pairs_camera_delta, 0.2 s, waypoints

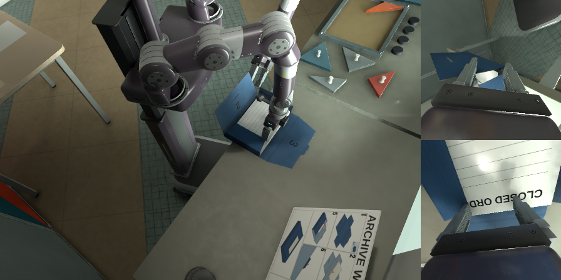R 252 -47 1137, 2 45 89, 59 -73 35, 93. L 194 -257 1233, -38 87 32, 70 4 71, 58. Base. Camera 1029, -11 -48 -87

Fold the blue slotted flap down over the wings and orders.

R: position x=+1 y=+3 z=+4 rotation rx=+0.1 ry=+0.0 rz=+0.1 grip=+1 | L: position x=+18 y=+10 z=+4 rotation rx=-4.0 ry=+3.4 rz=+2.1 grip=+11 | base forward=+0 left=+0 turn_left=+0.0
